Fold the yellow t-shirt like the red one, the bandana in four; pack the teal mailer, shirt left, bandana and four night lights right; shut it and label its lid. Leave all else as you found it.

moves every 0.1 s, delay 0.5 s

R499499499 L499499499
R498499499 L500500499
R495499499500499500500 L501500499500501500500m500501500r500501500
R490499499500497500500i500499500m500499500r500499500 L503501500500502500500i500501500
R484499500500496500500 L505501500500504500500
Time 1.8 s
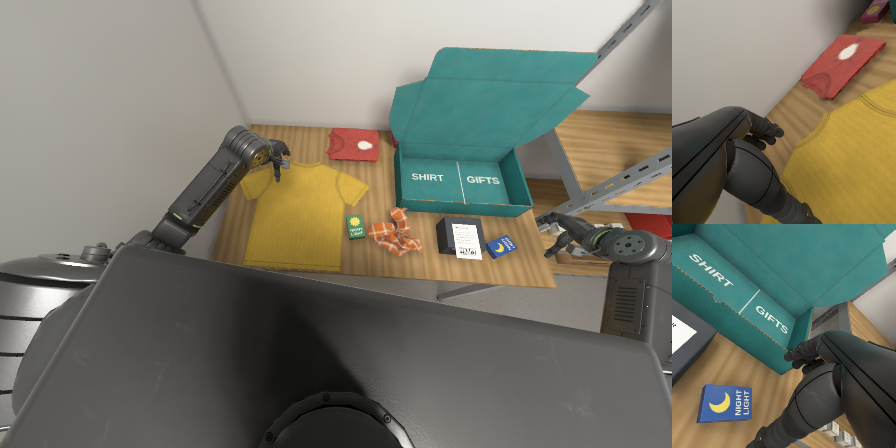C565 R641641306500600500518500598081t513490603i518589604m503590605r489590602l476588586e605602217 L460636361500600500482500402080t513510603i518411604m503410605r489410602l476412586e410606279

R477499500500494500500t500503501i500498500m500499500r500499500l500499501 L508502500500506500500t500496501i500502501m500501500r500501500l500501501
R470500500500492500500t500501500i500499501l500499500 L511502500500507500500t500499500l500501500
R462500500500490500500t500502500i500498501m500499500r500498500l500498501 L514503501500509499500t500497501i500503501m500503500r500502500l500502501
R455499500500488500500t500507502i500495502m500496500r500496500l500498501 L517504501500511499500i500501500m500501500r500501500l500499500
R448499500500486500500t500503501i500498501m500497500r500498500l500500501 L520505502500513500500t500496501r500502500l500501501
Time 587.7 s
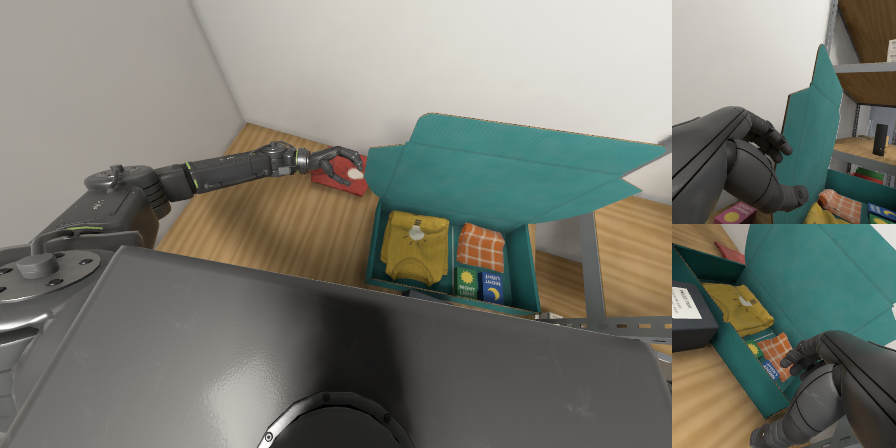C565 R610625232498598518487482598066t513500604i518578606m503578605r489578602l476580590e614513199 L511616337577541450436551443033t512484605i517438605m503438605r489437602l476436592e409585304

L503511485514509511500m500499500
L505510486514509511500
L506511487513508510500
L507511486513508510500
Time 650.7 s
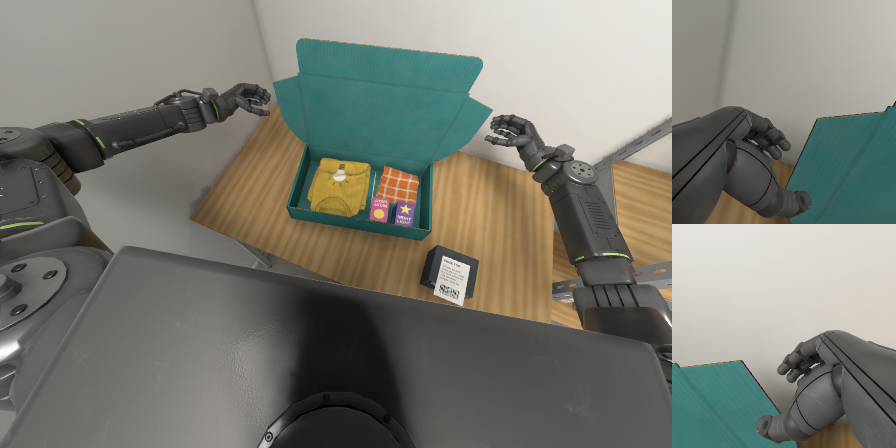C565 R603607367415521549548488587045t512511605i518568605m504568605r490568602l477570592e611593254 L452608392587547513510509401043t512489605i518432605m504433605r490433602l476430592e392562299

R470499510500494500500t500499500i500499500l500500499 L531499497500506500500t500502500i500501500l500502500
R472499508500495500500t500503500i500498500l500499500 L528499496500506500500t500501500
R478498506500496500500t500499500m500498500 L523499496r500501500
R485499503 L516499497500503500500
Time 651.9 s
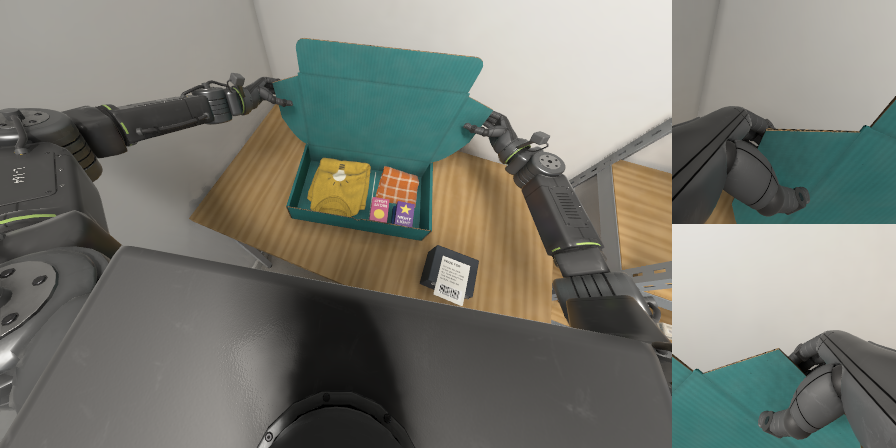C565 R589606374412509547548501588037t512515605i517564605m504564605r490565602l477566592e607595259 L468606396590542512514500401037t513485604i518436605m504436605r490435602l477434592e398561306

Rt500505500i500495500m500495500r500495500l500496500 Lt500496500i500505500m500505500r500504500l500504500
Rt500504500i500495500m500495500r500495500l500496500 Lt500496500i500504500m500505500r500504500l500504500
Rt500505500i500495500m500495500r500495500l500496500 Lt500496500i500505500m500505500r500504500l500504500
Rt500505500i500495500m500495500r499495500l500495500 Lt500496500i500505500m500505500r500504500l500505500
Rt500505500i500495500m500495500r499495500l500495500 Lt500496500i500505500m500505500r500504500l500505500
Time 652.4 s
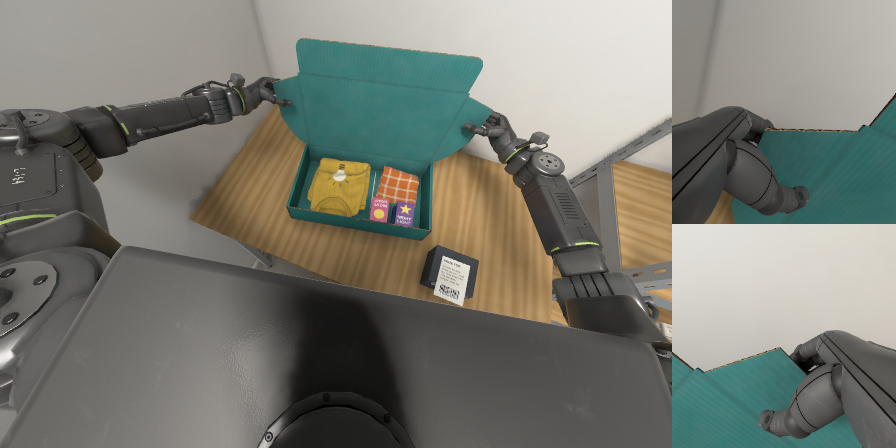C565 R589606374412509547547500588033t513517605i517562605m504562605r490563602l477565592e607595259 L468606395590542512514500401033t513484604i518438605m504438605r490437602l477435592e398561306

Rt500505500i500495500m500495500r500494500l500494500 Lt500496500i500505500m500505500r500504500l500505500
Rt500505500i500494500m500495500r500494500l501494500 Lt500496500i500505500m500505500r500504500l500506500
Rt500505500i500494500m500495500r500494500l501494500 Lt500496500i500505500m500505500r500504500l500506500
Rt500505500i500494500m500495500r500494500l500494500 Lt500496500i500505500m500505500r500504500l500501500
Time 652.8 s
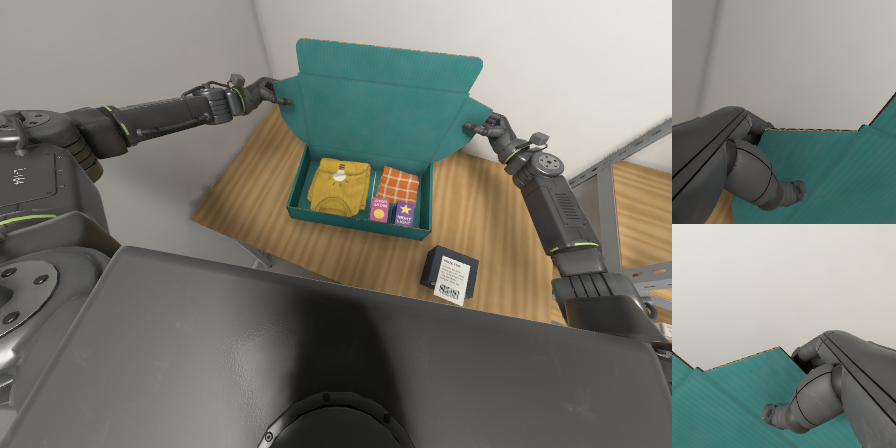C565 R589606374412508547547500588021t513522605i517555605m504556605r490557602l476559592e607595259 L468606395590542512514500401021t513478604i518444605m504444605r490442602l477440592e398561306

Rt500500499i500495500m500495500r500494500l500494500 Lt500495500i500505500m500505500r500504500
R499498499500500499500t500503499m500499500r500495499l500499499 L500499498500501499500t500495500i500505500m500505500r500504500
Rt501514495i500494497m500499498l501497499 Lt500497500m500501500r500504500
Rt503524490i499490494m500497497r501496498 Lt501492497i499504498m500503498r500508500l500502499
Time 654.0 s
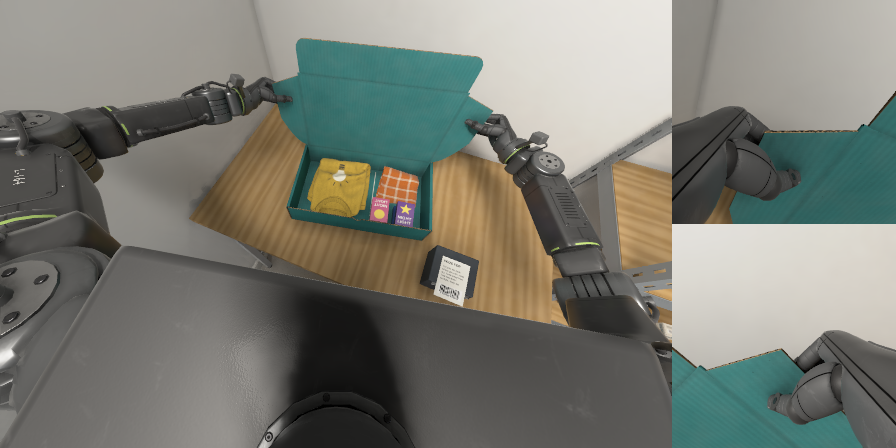C565 R588606374412509547547499588000t512532604i514542605m503544604r489544603l476547592e607595259 L468606395590542512513500401000t513467604i518457604m503456605r489453602l477449591e398561305

R497498494500521500500 L500500494500479499500
R497499493500521501500 L500500493500478499500
R496499493500521501500r500496498l501497499 L500500493500478499500
R496499492500521501500 L501499492500478500500
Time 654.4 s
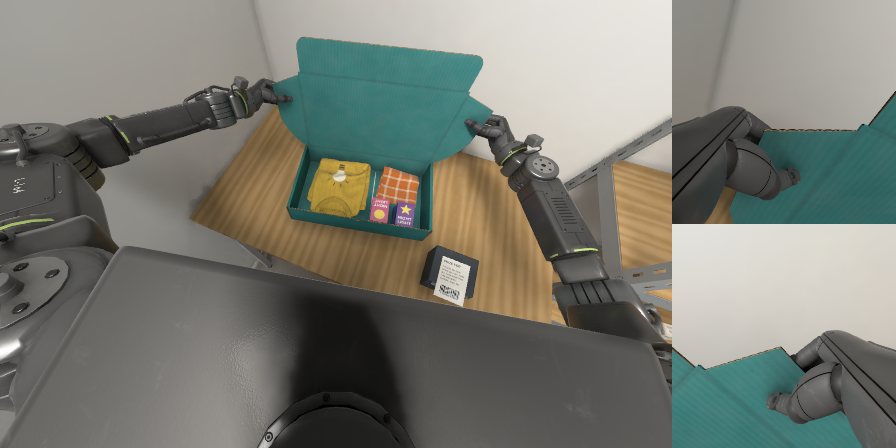C565 R589606373418509556557499582000t513532604i520542605m503543604r490543603l477546592e608596255 L468606395588542522524500403000t513467604i520458605m502456605r490454603l477449591e397565302

R496499492500520500500 L501499492500480500500
R496499493500517500500 L501499492500483499500
R497499494500514500500 L500500493500486499500
R498499495500511501500 L500500494500489499500
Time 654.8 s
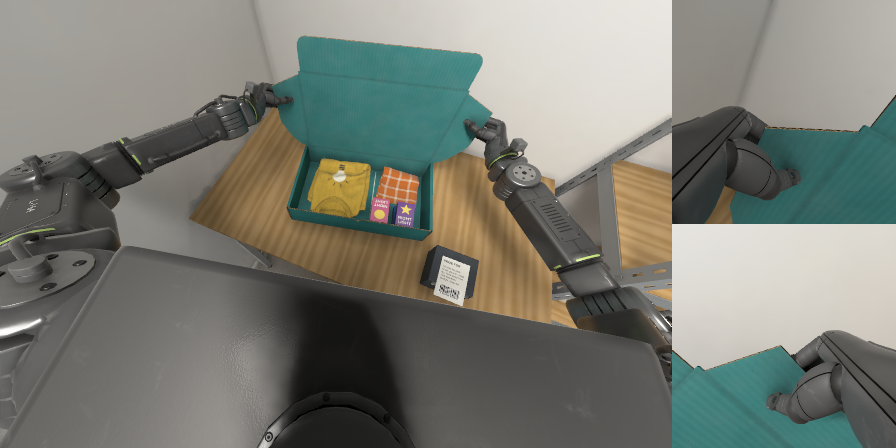C565 R588606373433509574574499567000t513531604i520542605m503543604r490543602l477547592e611594252 L468606394581542541545500411000t513468604i520458604m502456605r490453603l477448592e396575298

R499499496 L500500496500493500500t504475488r501506497l500503500
R500499497500504500500
hold
hold
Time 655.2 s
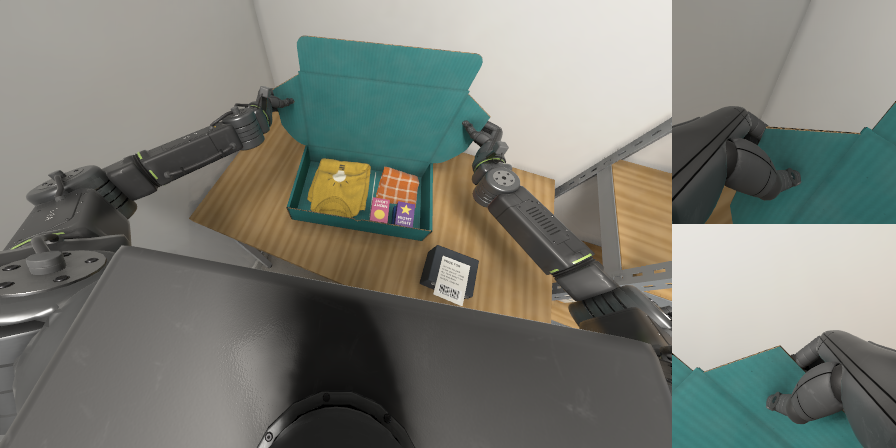C565 R587606371451509587587499549000t513531605i520541605m503543604r489543602l477547592e611594252 L468605392570542558564500423000t512468604i520459604m502456605r490453603l477448592e399581297

hold
R501500498500503501500 L499499498500496500500
R500500496500506501500 L499499496499494500500
R497500494500508501500 L501500493499491500500t505475488m502507497l500504499
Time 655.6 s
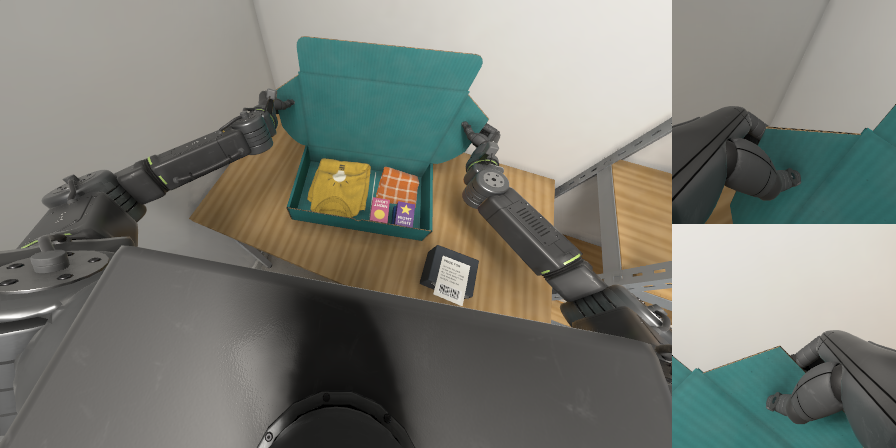C565 R586606370459509591591500541000t513531605i520541605m503543604r489543602l477547592e610595252 L468606391564542564571500429000t512468604i520459604m502456605r490453602l477448592e401583297

R495500493500510501500 L502500491499491500500
R494500493500510501500 L504500491500490500500
R493500493500510501500t503521491i497491495l501497499 L505499491500491500500t503480492i497508497m500504498r500504498l500503499
R492499494500508501500t501507498i499497499m500499500r500499499l500499500 L506499491500492500500t501493498i499502499m500502499r500502499l500501500e513512501
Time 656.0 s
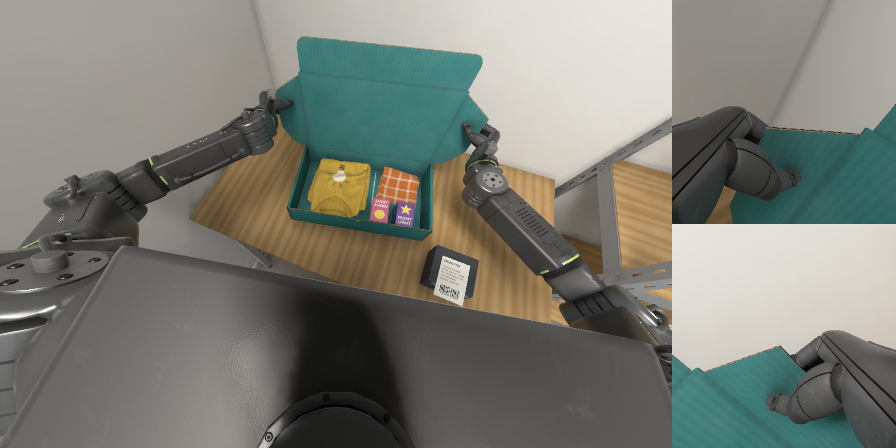C565 R586606370460509591592499540000t513531605i520541605m503543604r489543602l477547592e609596252 L468606391563542565572500430000t512469604i520459604m502456605r490453602l477448592e401583297

R491499494t500499500i501500500m500501500r500501500l500501500 L507499492t500501500i500500499m499500500r500499500l500499500e512513500
R490499495500503500500t500498500i501501500l500501500 L509499492500497499500t500502500i501500499m500499499l500498500e512514498
R488500496t500499500i500499499r500499500l500499500 L511500492t500501500m500501499r500501500l500500499e511513498
R486500496t500499500i499499499m500500499r500499499l500500499 L512499492t500502500m500501499r500501499l500500499e511512498
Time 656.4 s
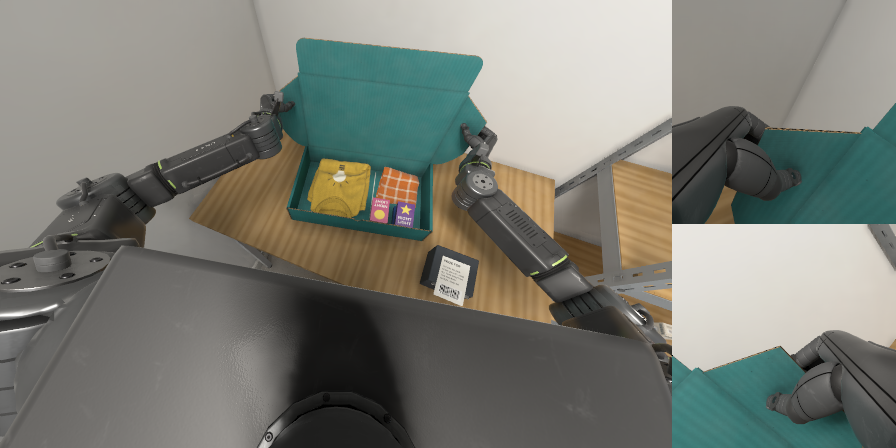C565 R585606368469509595595500531000t513531605i520541605m503543604r489544602l477547592e607598252 L469606389556542571578500438000t513468604i520459604m505456605r490453602l477448592e403586297

R486500497t500497500i500502500m500502500r500502499l501501499 L511500492t500504500i500498500m500498500r501498499l500498500e510511498
R487499497500499501500t500492500i500511500m500509500r501510499l500508499 L512499492500501500500t500509500i501489500m499492499r500493499l500494500e508509499
R487499498500497501500t500498500i499507500m500505500r501506499l500504500 L512499493500502500500t500503500i498493500m499495499r500497499l500498500
R488499498t500495500i497511499m500509500r502507499l500506499 L512500494500503500500t500505500i497489499m499491498r500494499l500494500
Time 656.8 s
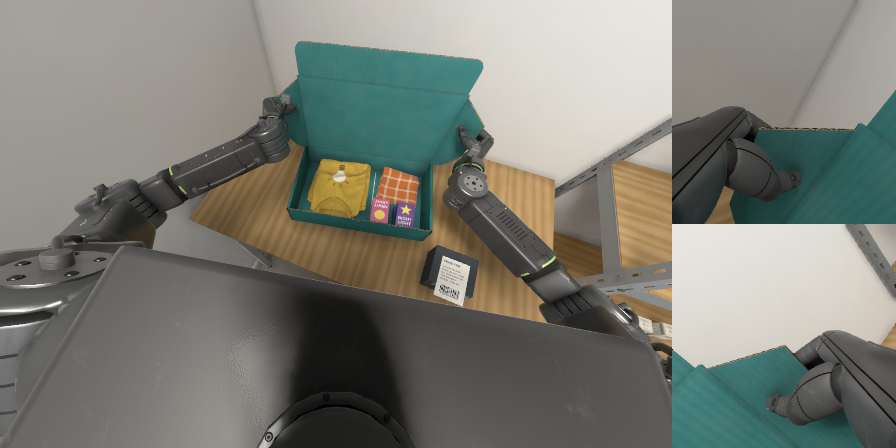C565 R583606367475509597597500525002t513530605i521544605m503545604r489546603l477550592e605600252 L470606387552542574582500443002t513469604i520456605m504454606r490451603l477445592e406589297

R488500498500496500500t500498500r501505499l501504499 L511500494500504500500i497492500m499494499
R489500498500496500500t500493500i497511499m501510500r501509498l500508499 L511500495500504500500t500508500i497488499m500490498r500492499l500492500
R489500499500496501500t500492500i496511498m501511499r501510498l501509499 L510500496500504500500t500507500i496489499m500491499r500492499
R491500500i497509499l500507500 L510500497i497492499m500493499l500498500
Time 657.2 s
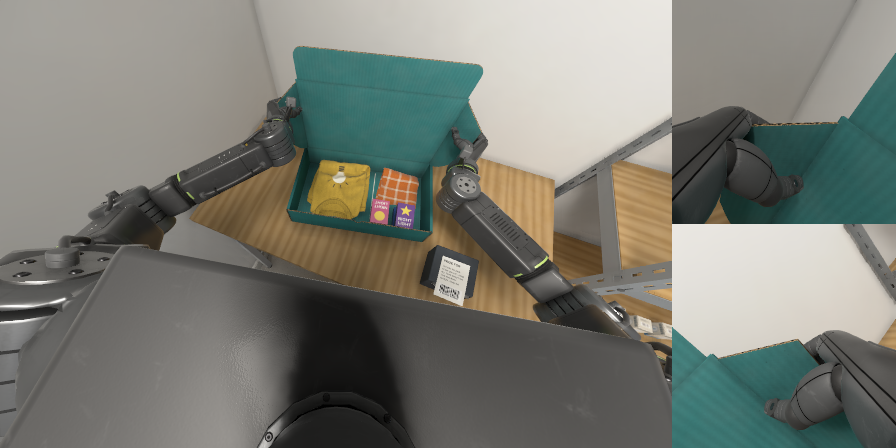C565 R580606366476509597597500524014t512525605i521551605m503552604r489553603l477556592e603601253 L473606385552542575582500443014t513475604i521449605m504447606r490445603l477441592e409593296

R492500500m500504500l500504500 L508501498i498496500m500500501r500499500l500502500
R494500501i499500501m500497501r499497501l500502500 L507501499i498499500m500504501r500503501
R495500501i501495501m500494501r499495502 L506501499i500501500m500505501r500504501
R495500501i502493501m500493500r499494502l500499500 L506501499i501503501m500506501r500505500
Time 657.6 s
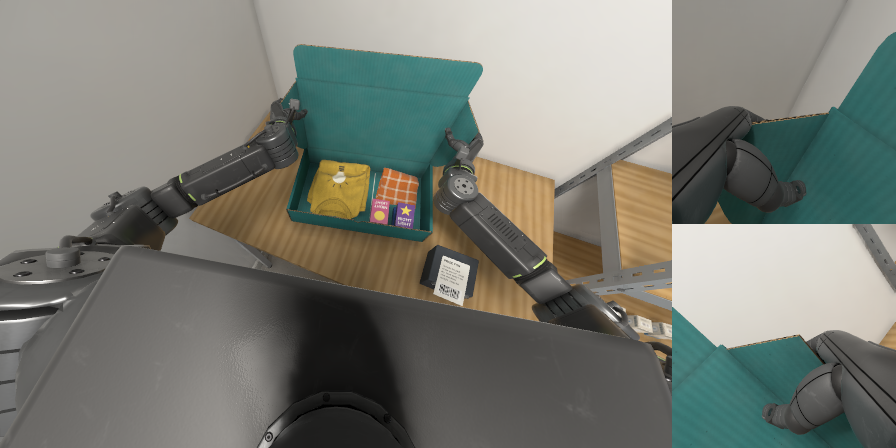C565 R577606365472509596596500528031t512520605i517564604m504564605r490564601l477565591e603602253 L476606383554542573580500440032t513481604i517436604m503436604r490436602l477434592e409593296

R494500501i502493501m500492500r499494501l500498501 L506501499i502505501m501507500r500505500
Ri502492501m499491500r499493500l499495501 L506501499i502506501m501508500r500506500
R494499501i502492500r500493500l499495501 L506501500i502507500m501509499r500506500
Ri502492500m499492499 L506500499i501507500m500509499r500505499
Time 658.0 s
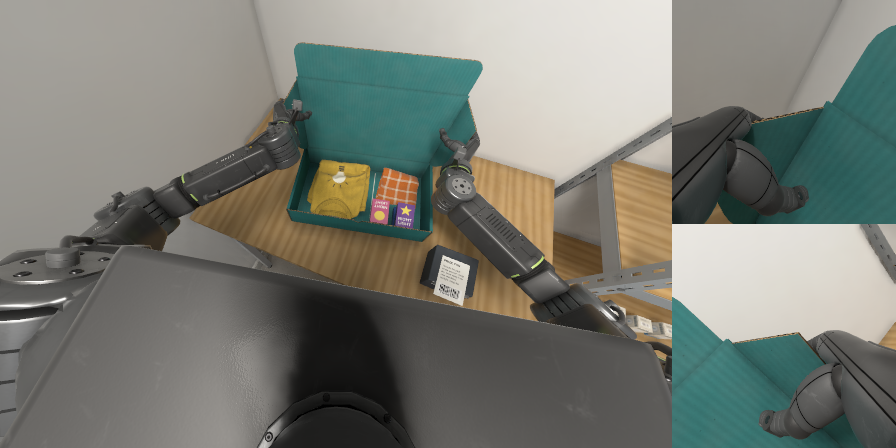C565 R575606366471509595596500529042t512515604i515570604m504569605r490569601l478572590e603602254 L478605383555542572579500439040t512484604i514430604m503432605r490432602l477434592e410594296

Rm500492498r500495499 Li501508500m500509499
Ri500493499l500499500 Li501508500
Rr500498499 Li501508500
Li501508499m500508498r500499500
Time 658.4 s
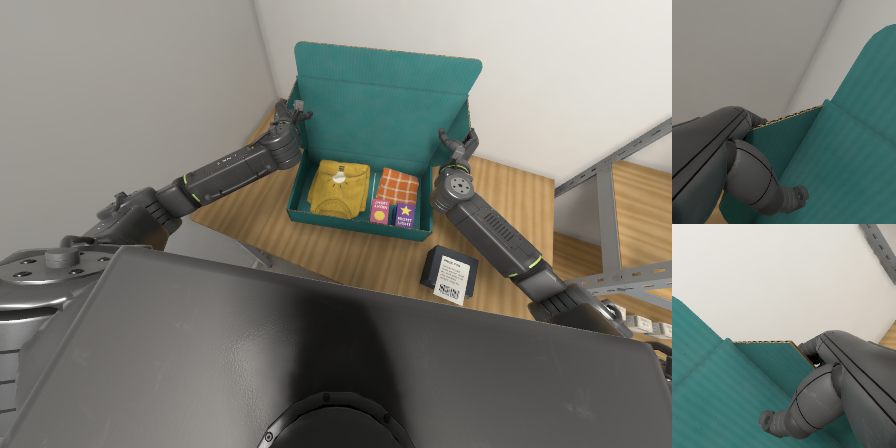C565 R574606366472509595596500529038t512515605i517566606m503566606r489565603l477568591e602602254 L478606383555542572580501440039t512484604i516432605m504433606r490435603l477434592e411594296

Li501509499r500498500
Rr500501500
Rm500495499 Li501509499r500498501
Rr500502500
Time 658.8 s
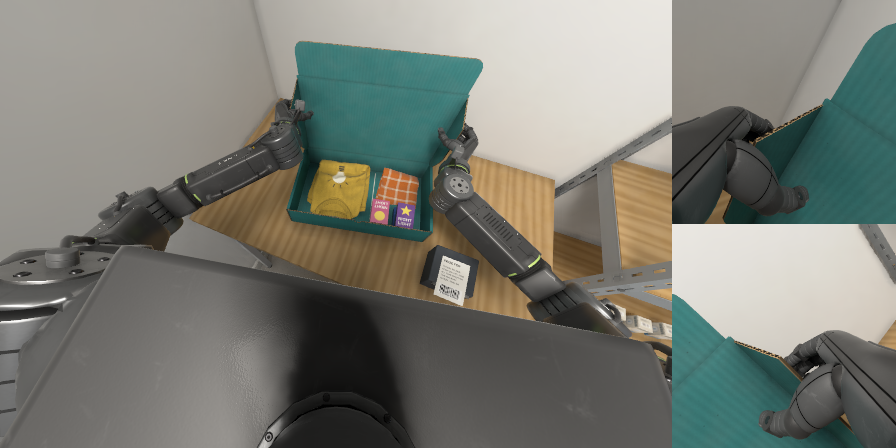C565 R574606366471509595596501529035t512515605i518563606m503563605r489561602l477566591e602603254 L479606383555542572580501440036t512484604i517434606m504436606r490439602l477434592e411594296

Rm500496499 L505500498i500509499m499506498
R496500500i500496499r500502500 L506500498t500501500i500509499
R495500500 L508500498m499505498
R494500501t500499500i500496499m500497499l500501500 L510500498l500499500
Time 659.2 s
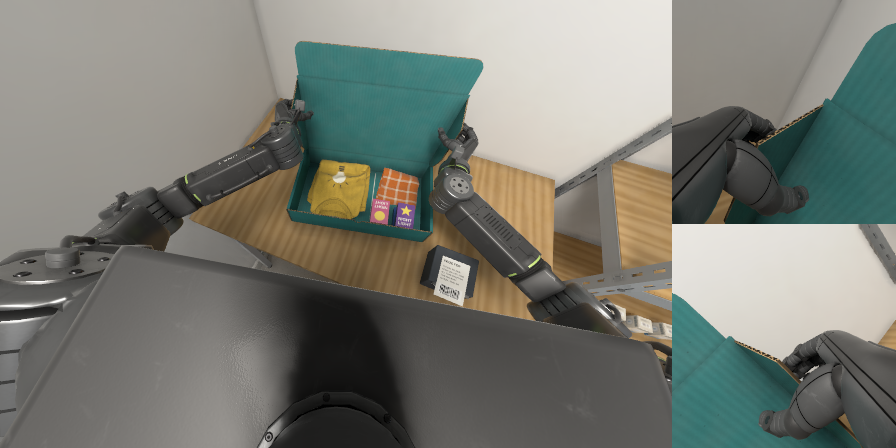C565 R574606366471509595596501529035t512515605i518563606m503563605r489561602l477566591e602603254 L479606383555542572580500440035t512484604i518435606m504437606r490437602l477434592e411594296

R493500501 L511499498m500504499
R493500502 L511499498i500510498e509505501
R493500502 L510499498m501503499e509507499
L509500498i500512498e510509498
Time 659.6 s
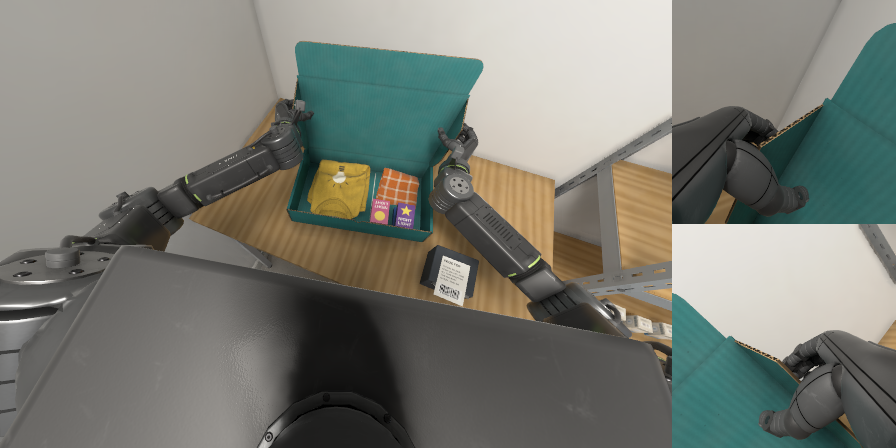C565 R574606366472509595596501529035t512515605i518563605m503563605r489563602l477566591e602603254 L479606383555542572580500440035t512484604i518435606m503438605r490436603l477434592e411595296

Le508507499
Rm500493498 Li500515498m501504499
hold
Ri499493499 L506499499i500516497
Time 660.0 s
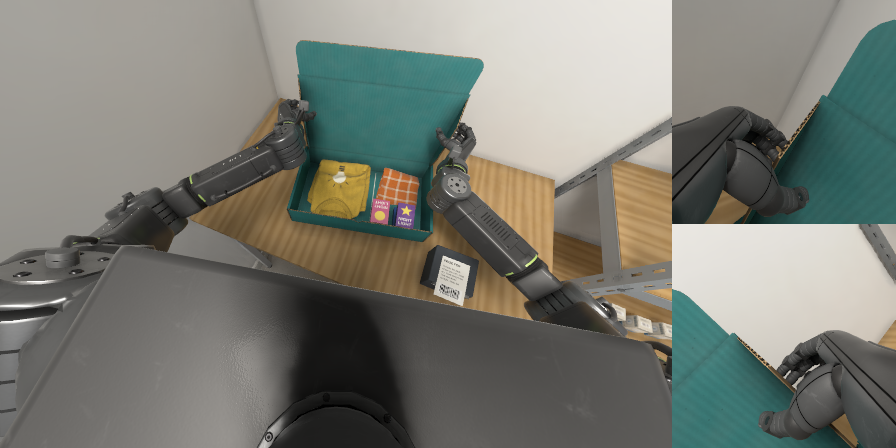C565 R573606366472509595596501528038t512515605i518565605m503565605r489564602l477566591e601603254 L481606383554542573580500440037t512485604i518433606m502437605r490436603l477434592e413595297

Rm501492499 Li500517497
Lm501503499
Li500517497m501502500
R497499500 Li500517497m500500501
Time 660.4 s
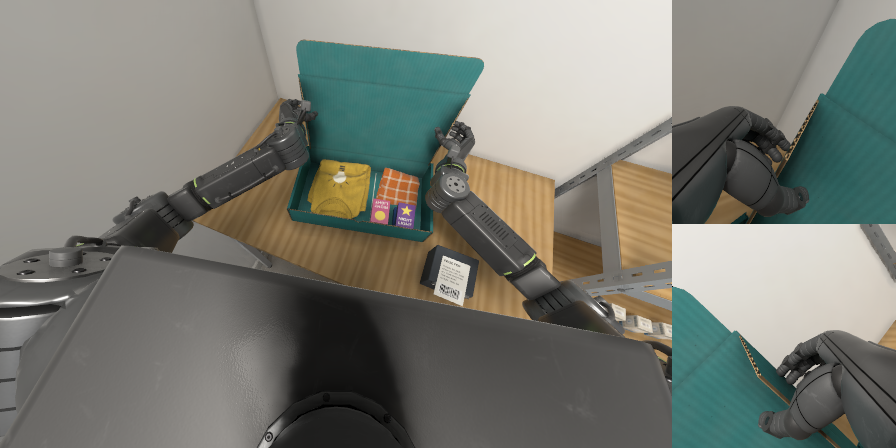C565 R572606366472509595596501528038t512515605i518565605m503566605r489564602l477566591e601603255 L481606383554542573580500440037t512485604i518432606m503437605r490436603l477434592e415598296

Ri500494500
Lm499498501
Ri500498500 Lm500498500
R499499499i501499500m499497499r500501500 L502500498i500505499m500498500r500499500
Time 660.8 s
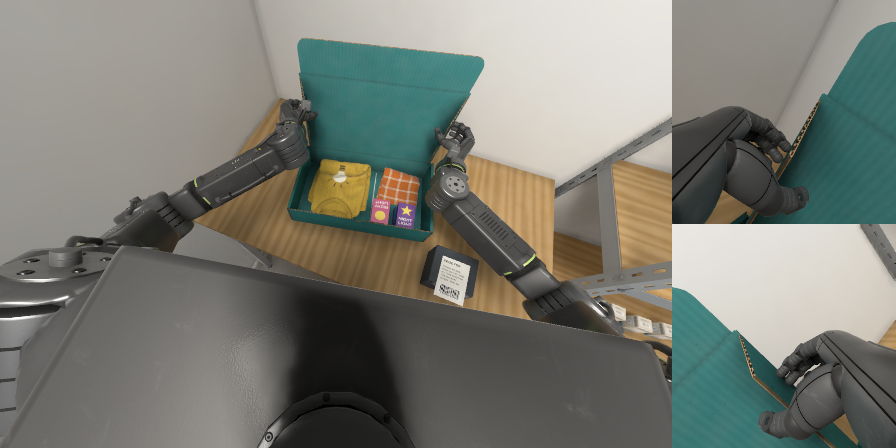C565 R572606366472509595596501528037t512514605i517564605m504565605r489564602l477566591e600603255 L482606383554542573580500440036t512485604i518434605m504439604r490436603l477434592e415598296

R500499498i501500500m499498499 L500500498t500501500i500503499m500498500
R502499497t500499500i501501500m499499500r500501500l500501500 L498500498i500501500l500499500
R504499496i500502500m499500500 L495499498i499499500
R505499496i500502500m500501500r500501500 L494499498t500501500i499497500m500499500r500499500
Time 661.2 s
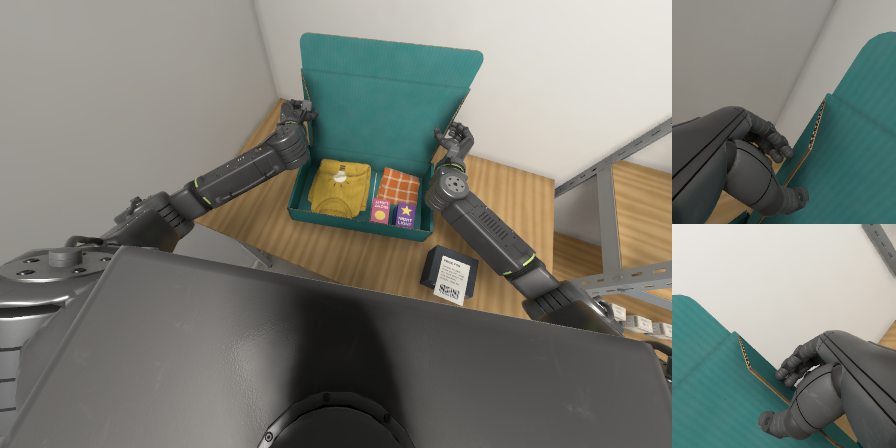C565 R571606367471509595596501529034t512514605i517560605m504561605r489564602l477566591e600603255 L482606383555542572580500440031t512485604i518444604m503438606r490436603l477434592e415598296

R506500496i500502500m500501500 L493499498i499496500
R506500496t500499500i500502500m501501500r500501500l500501500 L493500498i500496501m500499500l500499500
R505500496m501501500 L494500499i500496501
R504499497 L496500499i500497501
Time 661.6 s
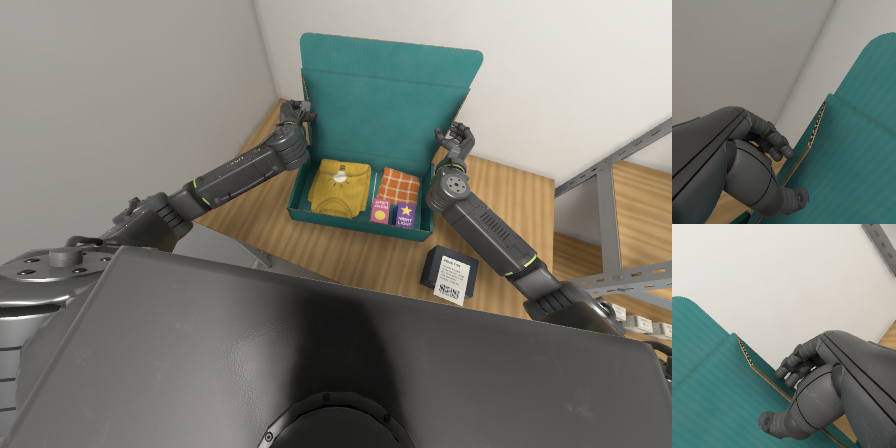C565 R572606366471509595596501529035t512514605i518562605m503562605r489565602l477567591e601603255 L481606382555542572579500439033t512486604i518443604m504436605r490435603l477433592e414598296

R502499498 Lt500501500i500498500
Rm500500499 Li500499500
Ri499499500m500500499
Rm500499500 Li501500500
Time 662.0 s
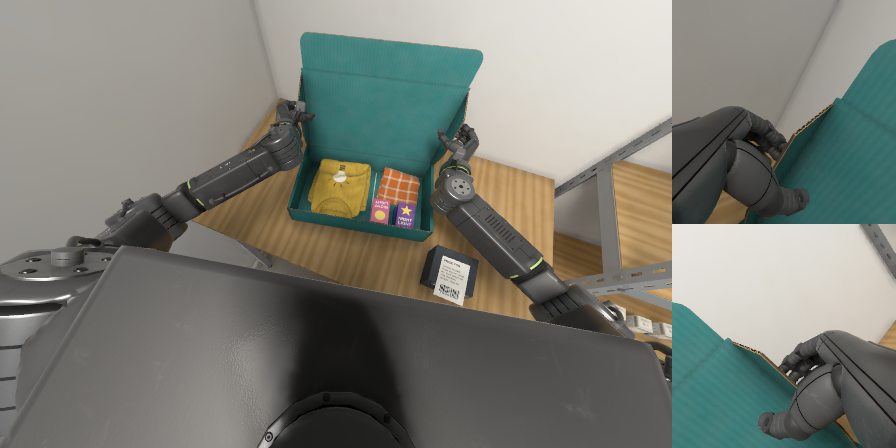C565 R574606365471509595596501530039t512513605i518566605m503565605r489566602l477568591e602602253 L479606382555542572579500439037t512486604i517438605m504435605r490434603l477432592e412597295

Rm500499501
hold
R498499499 L502499498
R495499499i500498499 L504499498i500502500
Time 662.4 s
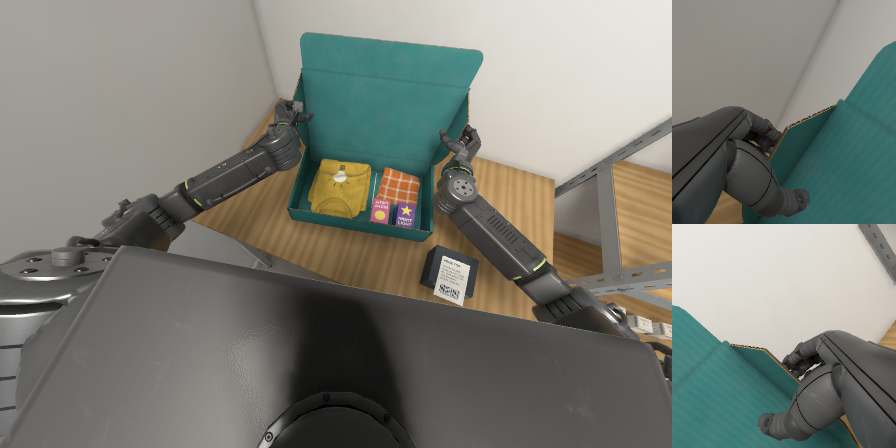C565 R575606365470509595596501530041t512513604i518566605m504566605r489566602l477568591e603602252 L478606382556542572579500439040t512487604i517434605m504434605r490434603l477432592e411597294

R491499499 L507499496
R488499499m499499500 L510499495
R485499500 L513499495
R484499501 L516499495i500504499e515509502
R483500503i501497500m500498499 L518499497e520512500
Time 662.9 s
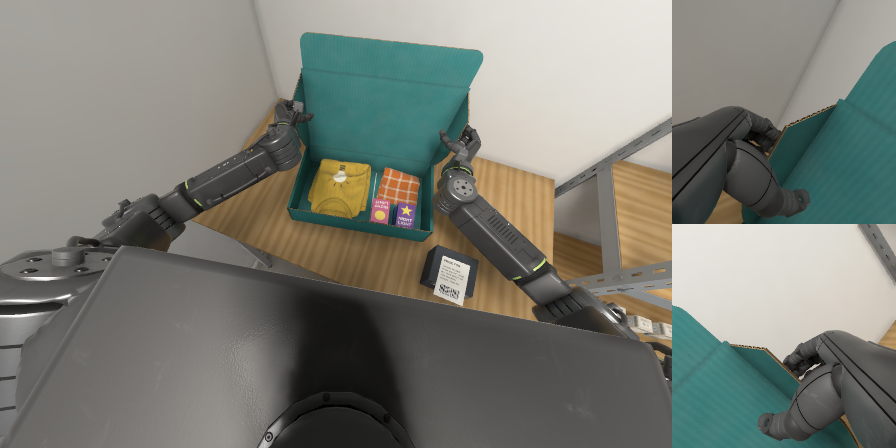C565 R575606365471509595596501530041t512513604i517567605m504566606r489566602l477568591e603602252 L479606382556542572579500439041t512487604i518433605m504434605r490434603l477432592e411597294

R483500504 L518500497e521513500
R485499504m501496499 L517500498i500506500e520511500
R486499504m501495499 L515499498i500508500e518510500
R489499503 L512499499i500508500e517509499
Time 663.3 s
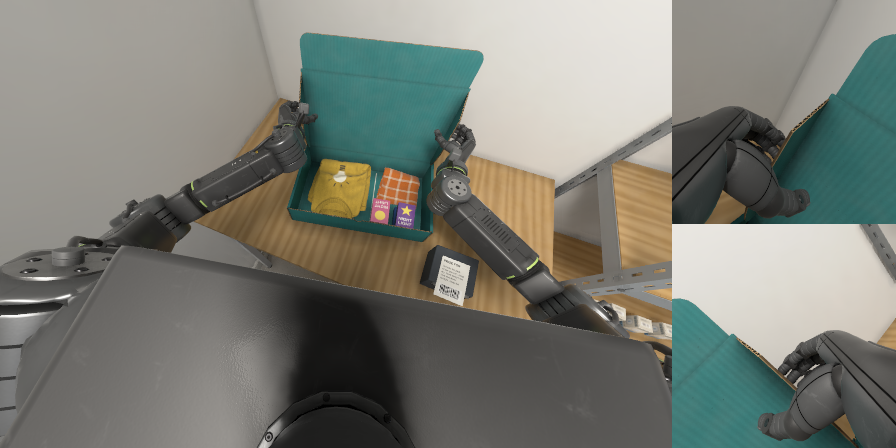C565 R571606365471509595596501529042t512513604i517567605m503567606r489566602l477568591e601603253 L482606381555542572579500439041t512487604i518432606m504434605r490434603l477432592e413598294

R491500503i499498501m500495499 L509499500e514508498
Ri499499501 L506500500i501506500e510506498
Ri499500500
R502500499i500501500m500497500 L498500499
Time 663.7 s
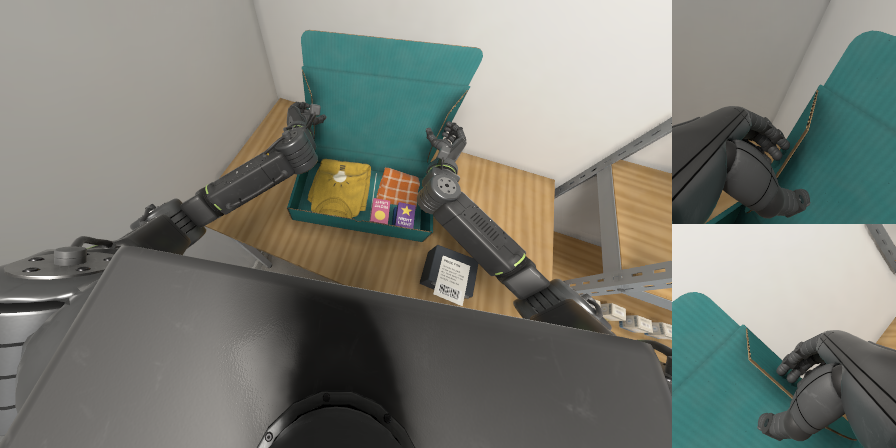C565 R566606366471509595596501529042t512513604i518566605m503568605r489566602l477568591e598605256 L487606380555542572579500439041t512487604i517431605m504434605r490434603l477432592e419602294

R505499497 L494499499
R510499495 L488499499i500503499
R513499494 L484499499i499502499
R516500493m500499501 L481500499i499500500
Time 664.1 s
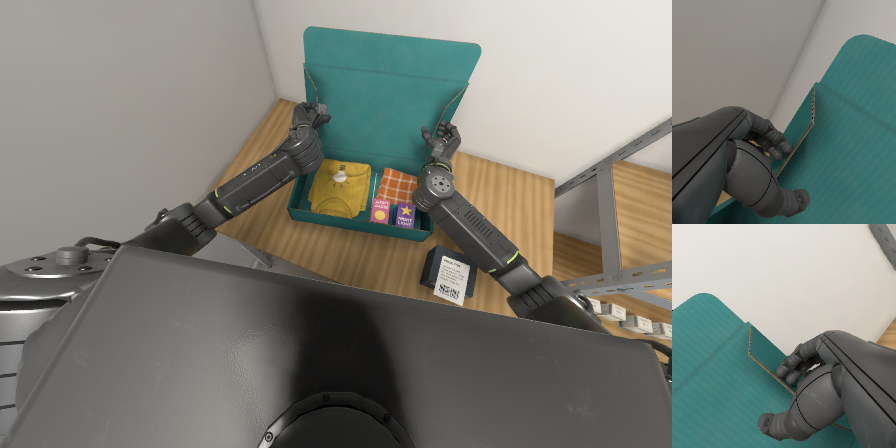C565 R564606367471509595596501529040t512513604i517565606m503565605r489566602l477568591e596606258 L490606380556542572579500439039t512487604i518435605m504434605r490434603l477432592e424605294

R517500493m500500501 L481500500
R517500493m500501501 L482500500i500498500
R515499493 L483499499
R513499492m500501500 L485499497i500498500e486494497
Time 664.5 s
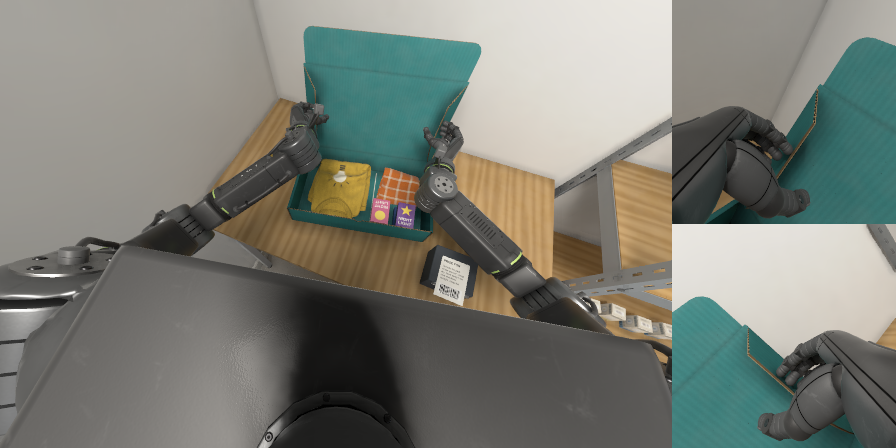C565 R566606366471509595596501530039t512513604i517566606m504564605r489566602l477568591e597605257 L488606380556542572579500439038t512487604i518438605m504434605r490434603l477432592e423605293

R510499492m500501500 L487499496
R507500493m500501500 L491499496i500499500
R504499494 L493500497
R502499496
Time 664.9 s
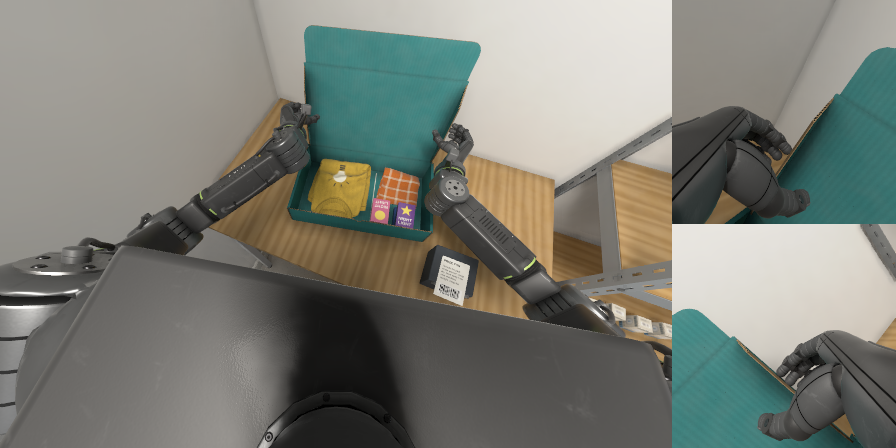C565 R571606364470509595596501530039t512513605i517566606m504564606r489566602l477568591e600604254 L482606381556542572579500439039t512487604i517437605m504434605r490434603l477432592e418604291

hold
L500499498
hold
Ri500500499 Li501500501
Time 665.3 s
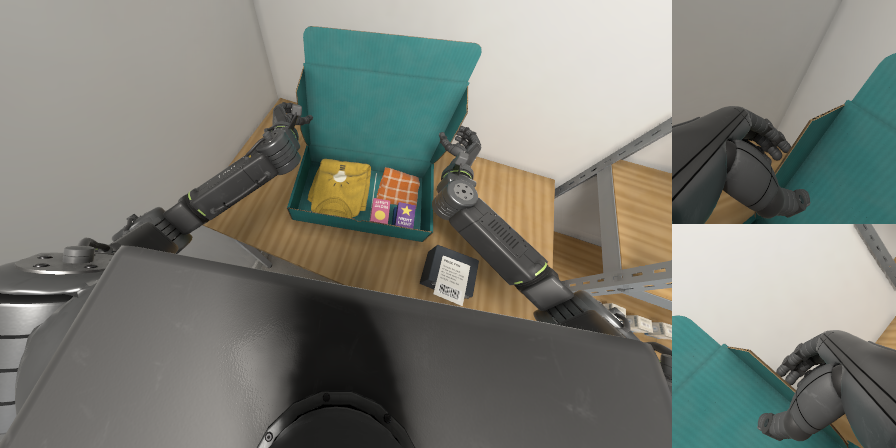C565 R575606362470509595595501530040t512513605i517566606m504565606r489566602l477568591e603602251 L478606380556542572579500439040t512487604i517434605m504434605r490434603l477432592e413602289

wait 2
Li500501500
hold
Ri500500501
Rm500500499
Li500502499
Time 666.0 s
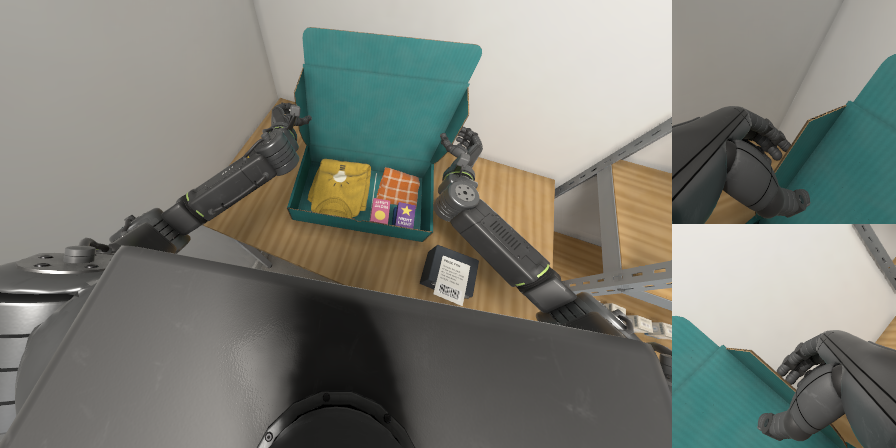C565 R575606361470509595596501530041t512513605i517567605m503566606r489566602l477568591e604602250 L477606379556542572579500439040t512487604i518433606m504434605r490434603l477432592e412602289

Ri500499500
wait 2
R500499499500499500500 L499499499500501500500
R501499499500498500500t500499500m500501501r500501500l500501500 L498499500500502499500t500501500i499500500m500499500r500499500l500499500
R504498498500496500500i500500499 L496499501500504499500
R506498498500494500500t501498500i500501499m500501500r500502500l500501500 L495498501501506498500t501502500i500499500r500498500l500499500
R509497498500492500500m500501500 L492498502501508498500m500499500l500499500
R511497498499489500500t500498500i501503500m500502500r500502500l500502500 L491497503501510497500t500502501i500497501m500498500r500497500l500498500
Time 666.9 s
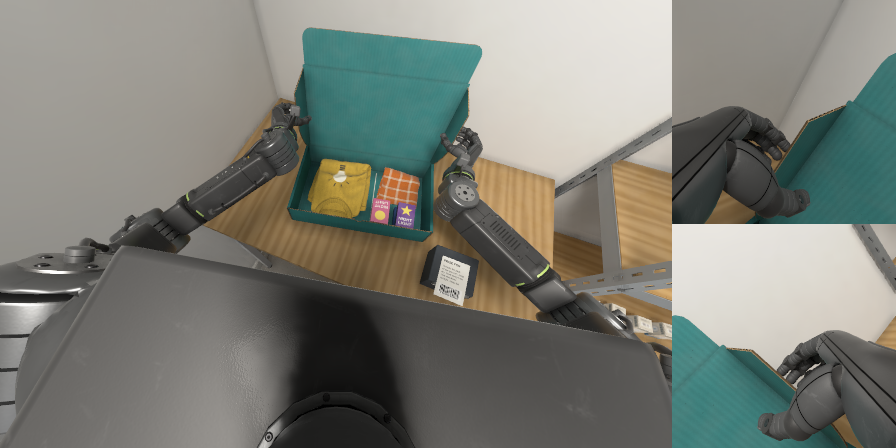C565 R575606361470509595596501530041t512513605i517566606m504566605r489566602l477568591e604602250 L477606379556542572579500439040t512487604i518434605m504434605r490434603l477432592e412602289

R514497498499487500500 L489498505502513496500
R515497499498485500500t500498500i500502501m500502500r500502500l500503500 L488498506502515495500t500502500i500498500m500497500r500498500l500498500
R516497500498484501500t500498500m500502500r500502500 L487498506502516495500r500498500
R515496501498483501500t500497500i499501500m500502500r500503500 L486497506502517495500t500503500i500498500m500497500r500497500l500498500
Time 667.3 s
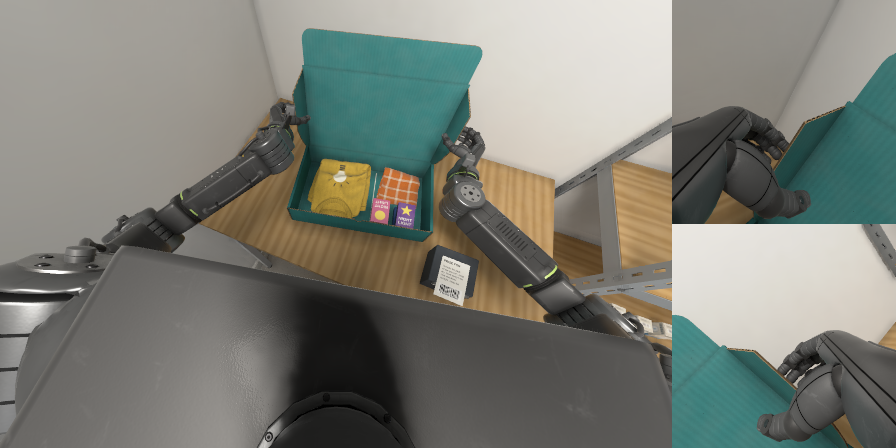C565 R576606361466509594594501534043t513512605i517567605m503567605r489567602l477569592e606601249 L476605380560541569576499435042t513488604i517433605m504433605r490433603l477431592e410600288

R515497502499483501500i500502500m500502500l500501500 L487497506502517495500t500502500
R513497503499483500500t500498500m500502500r500502500l500502500 L488498507502517495500t500502500i500498500m500498500l500498500
R512499504499483500500t500498500i500502500m500502500r500502500 L488499507502517495500i500498500r500499500
R512499506498483501500t500498500i500502500m500502500r500502500l500499501 L489500508501517494500t500502500i500498500m500498500r500498500l500498500
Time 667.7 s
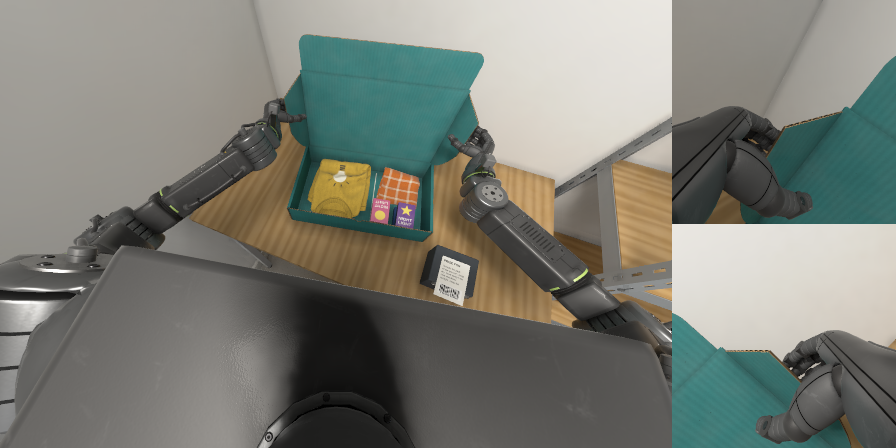C565 R580605361452510587588502548047t513510605i518570605m503569605r489569602l477572592e612595246 L473605381571537560565497424047t513491605i517431606m503431605r490430603l477428592e403596287

R511499507498483501500l500499501 L490500509500517494500
R510499508498483501500t500498500i500502500m500502500r500502500l500502500 L491500511499517494500t500502500i500498500m500498500r500498500
R510500509498483501500 L491500513499517494500l500499500
R510500511498483502500t500498500i500502500m500502500r500502500l499503499 L491500515499517494500t500502500i500498500m500498500r500498500l500498499
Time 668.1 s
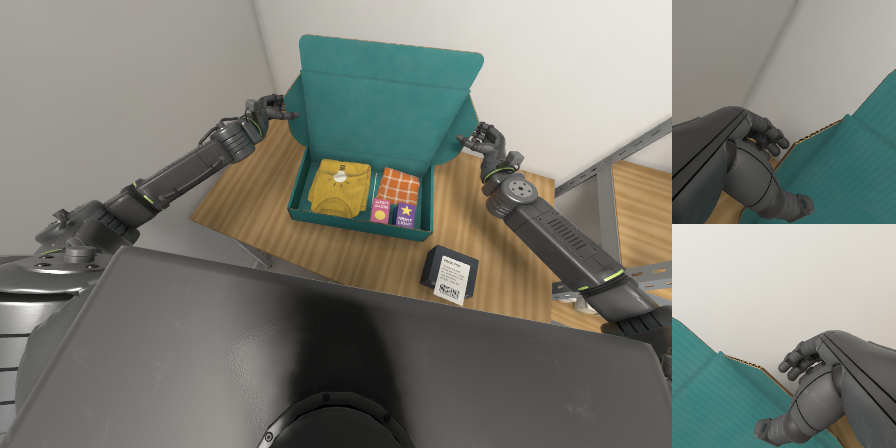C565 R584604362436511576577503564052t512507605i518572605m503572605r489572602l477574591e617589244 L470604383583531545549496413052t512493605i517428606m503428605r490428603l477426592e397589286

R510500512498483502500i500501500 L493500516499516494500m500499500
R509500513498483502500 L495500516499516495500
R507501514498483501500 L500500515499516495500l500500501e523489529
R504501515498484501500r500499500l500499500 L504501515498516495500i500501500m500501500r500501500
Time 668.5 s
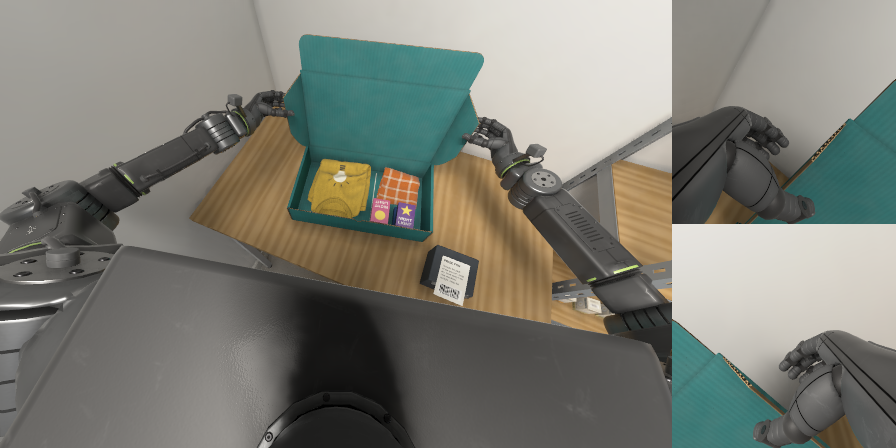C565 R587604364422511561562506578056t512505605i518574605m503574605r489574602l477575592e617588246 L467604386593525528530493405056t512495605i517426606m503426605r490426603l477425592e393580290

R500501517498485502500t500505500i500498500m500498500r500498500l500495501 L508502515498515495500t500496500r500505500l500505501
R497501517498487502500t500510500i500496500m500497500r500494500l500495501 L510503515498513496500t500491500i500503500m500502500
R495501516499489501500t500512500i500494500m500497500 L511502513498511497500t501486500i500506500m500503500
R494501513499491501500t500498500i500501500m500501500r500501500l500503500 L510502511498509497500t500502500i500500499m500500499r500498500l499496499
